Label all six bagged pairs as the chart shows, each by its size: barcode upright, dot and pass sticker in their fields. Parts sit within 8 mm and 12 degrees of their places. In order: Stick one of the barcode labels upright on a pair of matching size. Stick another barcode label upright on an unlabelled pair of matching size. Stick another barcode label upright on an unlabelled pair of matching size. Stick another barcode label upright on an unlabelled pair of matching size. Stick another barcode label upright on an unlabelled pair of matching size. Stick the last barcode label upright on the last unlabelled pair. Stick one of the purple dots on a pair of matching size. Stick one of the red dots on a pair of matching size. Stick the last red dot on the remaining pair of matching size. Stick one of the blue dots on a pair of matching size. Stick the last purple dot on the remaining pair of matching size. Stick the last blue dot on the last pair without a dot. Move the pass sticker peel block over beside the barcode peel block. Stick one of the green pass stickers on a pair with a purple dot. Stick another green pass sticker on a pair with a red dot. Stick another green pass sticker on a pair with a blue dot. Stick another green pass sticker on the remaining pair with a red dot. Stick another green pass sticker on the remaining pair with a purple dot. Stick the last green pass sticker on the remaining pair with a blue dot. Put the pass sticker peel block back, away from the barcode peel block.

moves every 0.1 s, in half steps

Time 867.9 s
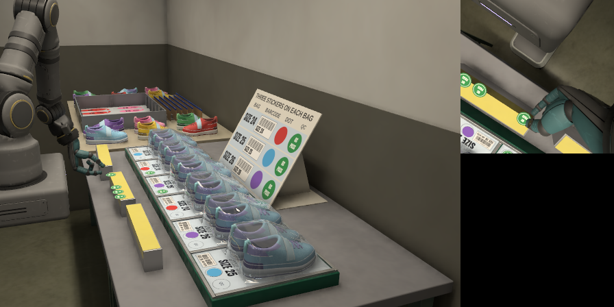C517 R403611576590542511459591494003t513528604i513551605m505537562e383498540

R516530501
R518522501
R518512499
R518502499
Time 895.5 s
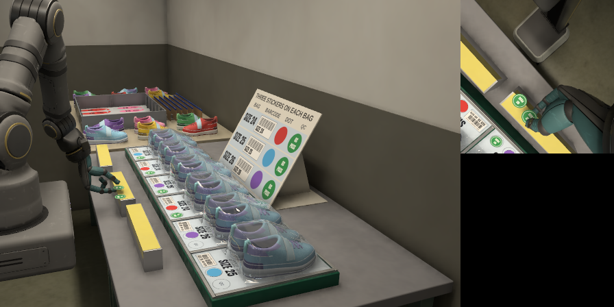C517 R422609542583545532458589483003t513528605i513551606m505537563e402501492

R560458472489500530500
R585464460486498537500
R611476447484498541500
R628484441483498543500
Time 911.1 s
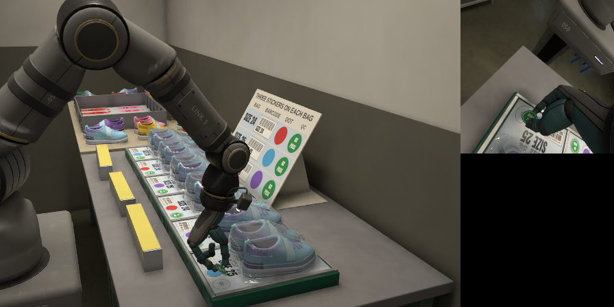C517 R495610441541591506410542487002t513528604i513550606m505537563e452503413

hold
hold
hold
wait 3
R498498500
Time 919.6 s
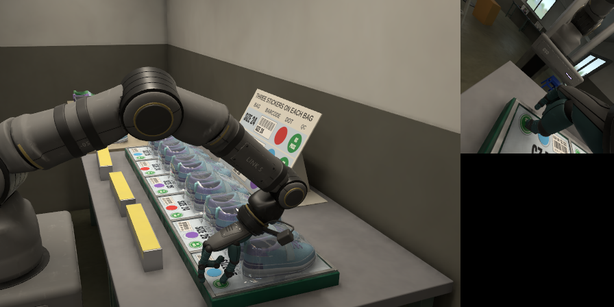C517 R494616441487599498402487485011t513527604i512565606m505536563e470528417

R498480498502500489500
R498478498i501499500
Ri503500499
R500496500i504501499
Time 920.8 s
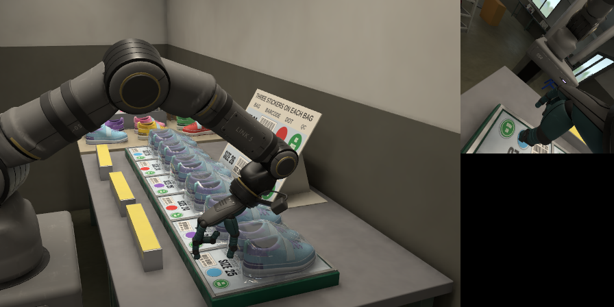C517 R491603444493600499402493481034t513508605i513571605m505536563e464517417

R444418592501490496500i500501500
R433432612499488496500
R427448623500488498500
R424466628502490498500
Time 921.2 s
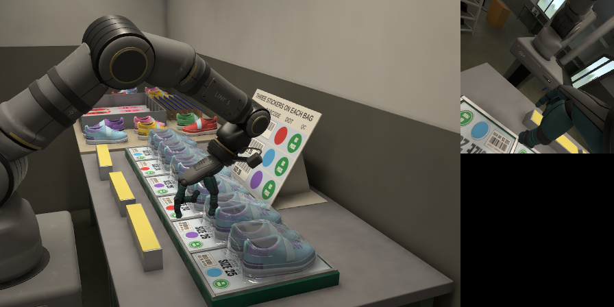C517 R481590463496600498403496474035t513507605i513572605m505536563e457510424

R424478628502490498500
R427488623502490498500
R432496616504490497500
R441504601503490495500
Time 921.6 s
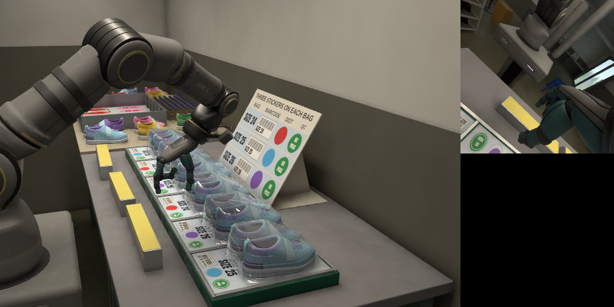C517 R468587485498600499405498468035t512507605i513572605m505536563e455512435

R449508583503492495500
R462512563502494498500
R475514545502496500500
R486510525502496500500
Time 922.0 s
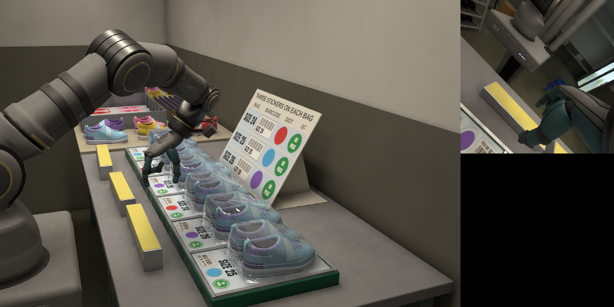C517 R460589498500600499407500464035t512507605i513572605m505536563e453517443

hold
hold
hold
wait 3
R503498495
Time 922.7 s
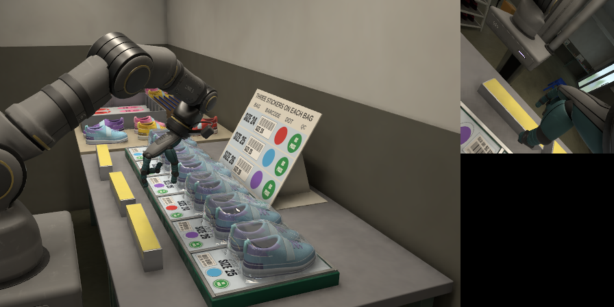C517 R459590499500600500407500463035t512507605i513572605m505536563e453518444

hold
hold
hold
hold
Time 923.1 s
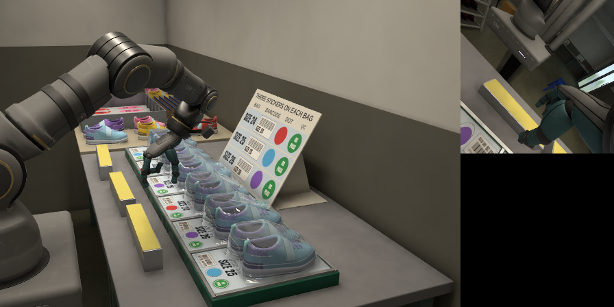C517 R459590499500600500407500463035t512507605i513572605m505536563e453518444

B499503500
B498511500
B495523500
B493535499
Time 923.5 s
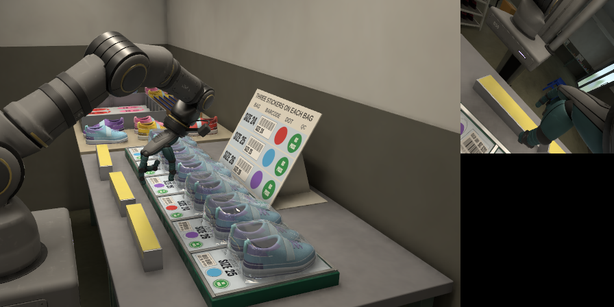C517 R456590504500600500407500463035t513507605i513572605m505536563e451518448

B491545499
B489554499
B488560499
B487563499
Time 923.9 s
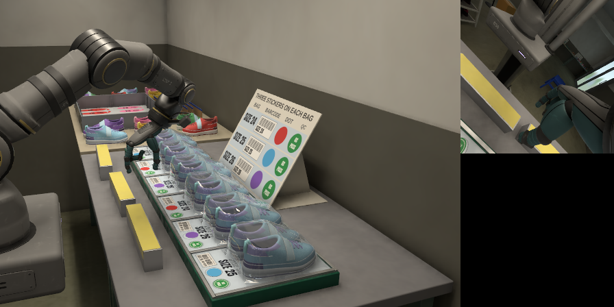C517 R443590525500600500407500463035t513507605i513572605m505536563e439518467

B487563499
B488561499
B489557499
B490550500
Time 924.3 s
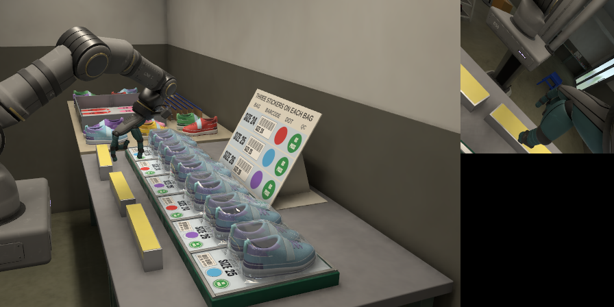C517 R429590547500600500407500464035t513507605i513572605m505536563e425518489

B491541500
B493530499
B496519499
hold
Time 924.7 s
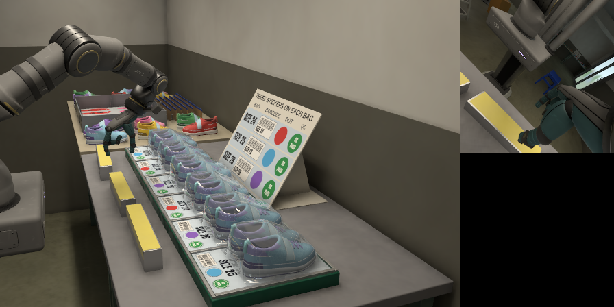C517 R423590557501600500407501464035t512507605i513572605m505536563e417517501

hold
hold
hold
hold
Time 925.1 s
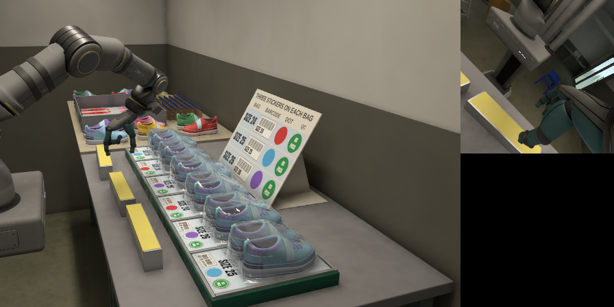C517 R423590557500600500407500464035t513507605i513572605m505536563e417518501

hold
hold
R500516498
R498534500
R496552501
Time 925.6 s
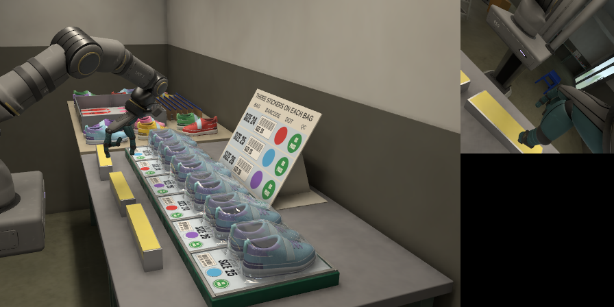C517 R423593557500600500407500464035t513507605i513572605m505536563e417519502

R496558501500498500500
R496552501
R498540500
R498522500
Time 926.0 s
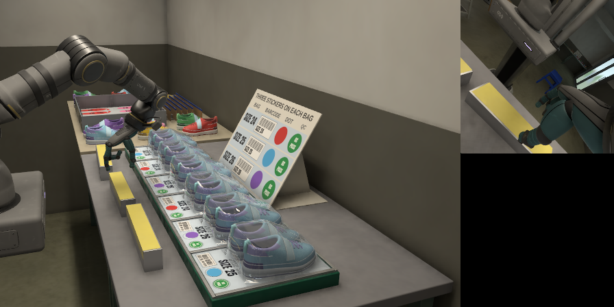C517 R422602557500600500407500463035t513507605i513572605m505536563e419523504

hold
hold
R502500498
hold
R502504498
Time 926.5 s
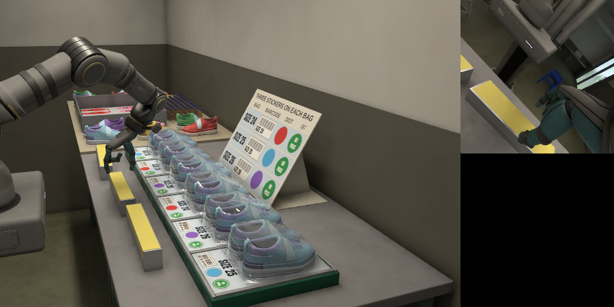C517 R422603557500600500407500463035t513507605i513572605m505536563e419524504

R502524500
R504548499502502500500
R504562499
R502560500
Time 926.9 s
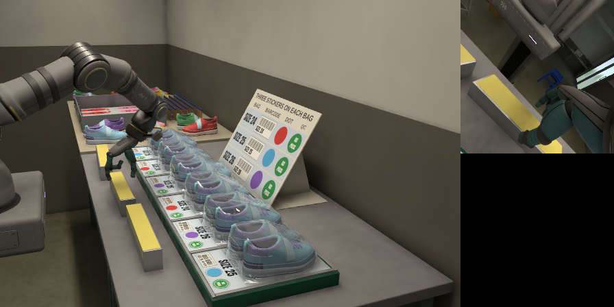C517 R423610557500600500407501463035t513507605i513572605m505536563e420527505

R500550500500500500500
R500540500
R502526498
hold
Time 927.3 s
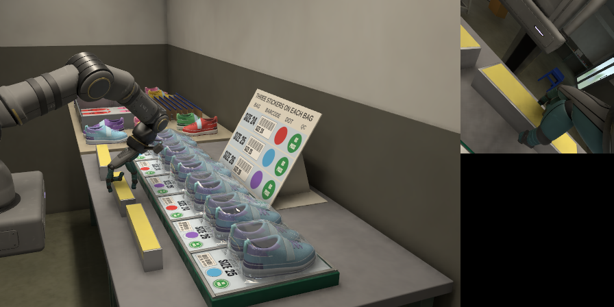C517 R423618558500600500407500463035t512507605i513572605m505536563e421532507

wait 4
R500498500
hold
hold
hold
R500498498t500502500i500498500
Rt500505500i500496500
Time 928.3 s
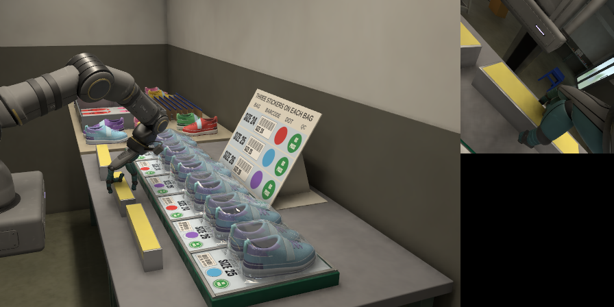C517 R423619558500600500407501463035t513507605i513572605m505536563e421532507

Ri500496500
Rt500504500i500495500
Rt500504500i500495500
Rt500504500i500495500
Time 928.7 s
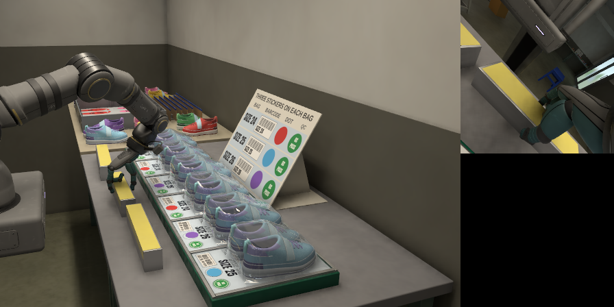C517 R423618558500600500407501463027t513512605i513566606m505536563e421532507

Rt500504500i500498500
Rt500504500i500501500
Rt500499500i500499500
Rt501512498i501486498m500500499
Rt502525493i503473492m500500497
Rt503534488i504466487
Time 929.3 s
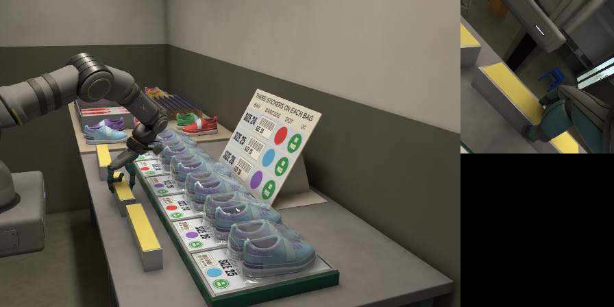C517 R423618558500600500407500463021t513517604i513563605m505537561e421532507

Ri505467487m500500497
Rt503534487i504466486m500500497
hold
Rm500500497
hold
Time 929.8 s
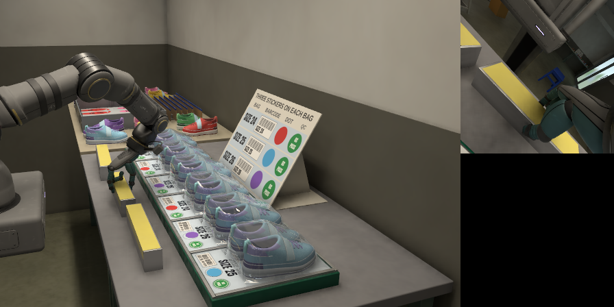C517 R423618558500600500407501463020t512517604i512563605m505537556e421532507

hold
Rm500500498
hold
hold
Rm500501498
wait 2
R500498500
R500492500
R500486500
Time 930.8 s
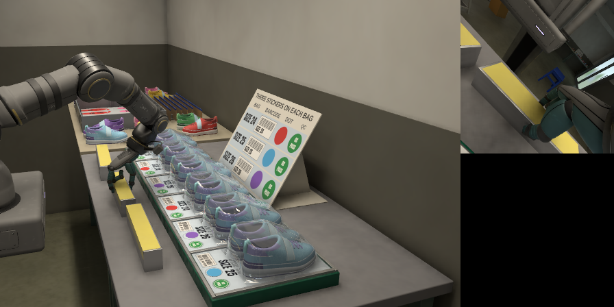C517 R423618558501600500407501463021t513517604i512563605m505538553e421532507

R500476500
R500464498
R500448498
R501430496500502500500
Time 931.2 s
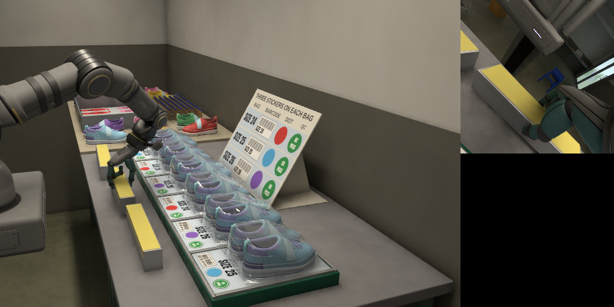C517 R423614558500600500407501463021t513517605i512563605m505538553e420530506

R503428495500510500500
R509432490500520500500
R517436481500530500500
R528436471500536500500
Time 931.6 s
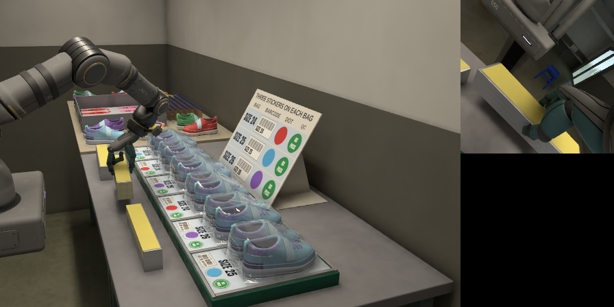C517 R424604557501600500404501473021t513517605i512563605m505538553e420522502

R538440461500542502500
R547446454500548502500
R552454449500554502500
R556460448500560500500
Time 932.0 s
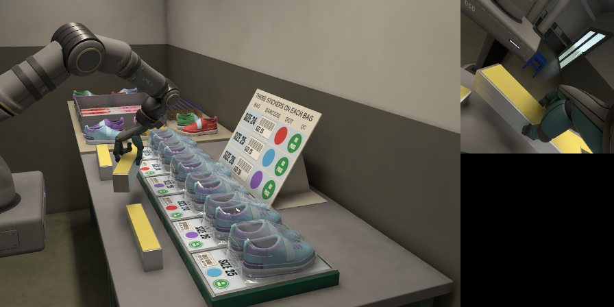C517 R432595549500600500400500501021t513517605i512563605m505538553e421515492

R556466446500564500500
R558470444500566500500
R557472442500568500500
R560474444500568500500
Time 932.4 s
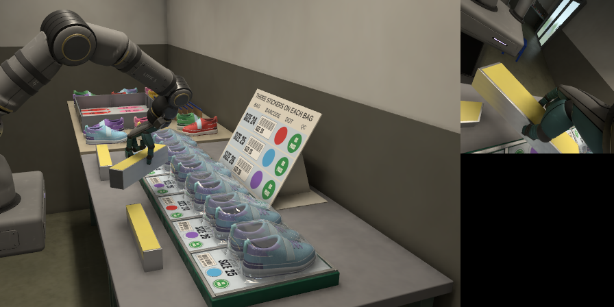C517 R442591540501600500409500541021t513517605i512563605m505538553e419508481

R558476444500568500500
R560478444500568500500
R559478442502568500500
R559480442502568500500
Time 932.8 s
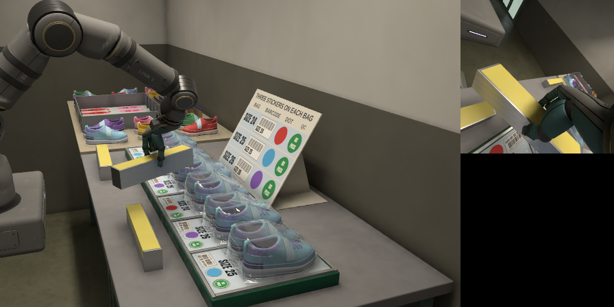C517 R453588530501600500433500574021t513517605i512563605m505538553e416504473

R559482442500568500500
R558482444500568502500
R560482444500568500500
R559484442500568500500
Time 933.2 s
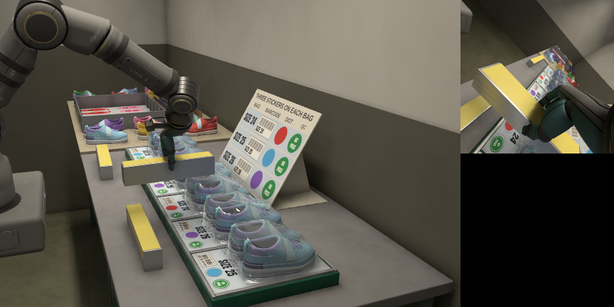C517 R463587521500600500470500595021t513517605i512563605m505538553e413500467

R559486442500568500500
R557486442500566500500
R558486444500568500500
R560488444500568500500
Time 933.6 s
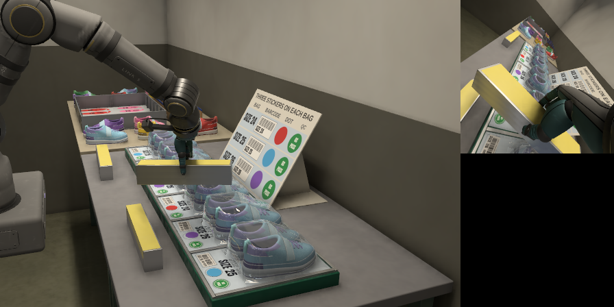C517 R474586511500600500511500599021t513517605i512563605m505538553e410498464

R560488444500568498500
R560488444502568498500
R558488444500568498500
R558490444500568500500
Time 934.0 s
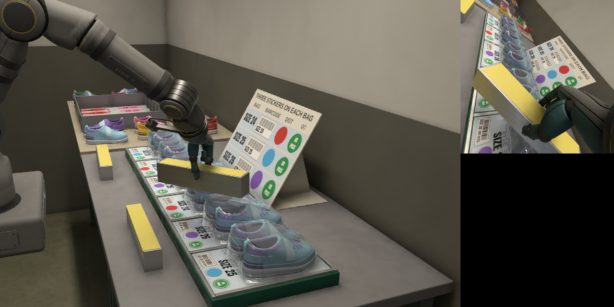C517 R485585501500600500551500586021t513517605i512563605m505538553e408497464

R558490444500566500500
R560490444500562498500
R558490444500558498500
R556490448500552498500
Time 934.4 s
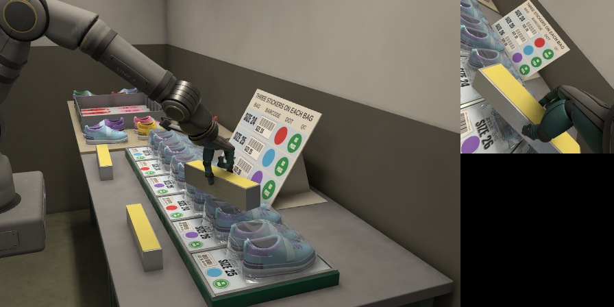C517 R495585491500600500580500560021t513517605i512563605m505538553e409498465

R549492454500544498500
R542492461500536498500
R533492468500528500500
R524490476500522500500
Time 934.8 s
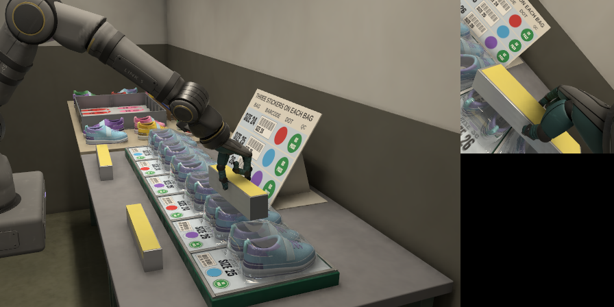C517 R503585483500600501592500539021t513517605i512563605m505538553e412500468

R514490486500514498500
hold
hold
hold
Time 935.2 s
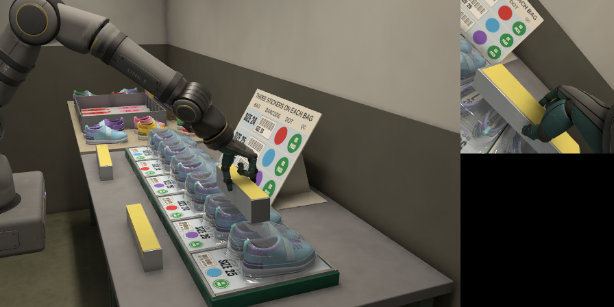C517 R505585482501600500594499533021t513517605i512563605m505538553e412500469

R498490498500500500500
hold
Rt502534486 B503497500
B511488500
